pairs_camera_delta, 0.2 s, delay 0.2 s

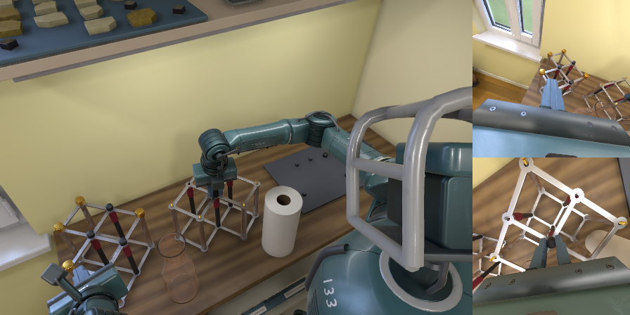R -60 97 953, -3 61 79, 97 -18 18, 17. L -295 220 628, -54 -11 84, 78 -44 44, 0. Base. Camera 906, -1 -73 -69

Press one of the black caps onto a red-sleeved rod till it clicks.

R: position x=+0 y=-3 z=-3 rotation rx=+0.1 ry=+0.0 rz=+0.1 grip=+15 | L: position x=+0 y=+0 z=+0
